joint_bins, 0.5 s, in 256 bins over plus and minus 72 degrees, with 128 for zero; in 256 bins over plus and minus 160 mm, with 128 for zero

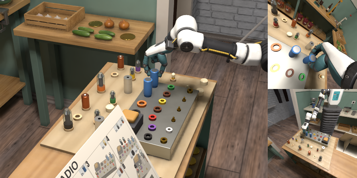R joints 17 22 88 6 -72 28, 522 -420 119, 0 1 -100, 88 -47 0, 23, tips 13 28 124, 24 66 125, 6 64 125, -10 42 56, -22 42 51. Torso joints 458. Base. Camera 635 897 882, -2 -84 -53, -100 3 0

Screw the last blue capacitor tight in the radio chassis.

156 110 84 78 93 218 21 129 128 128 128 128 128 128 128 128 128 128 128 128 128 128 128 128 128 128
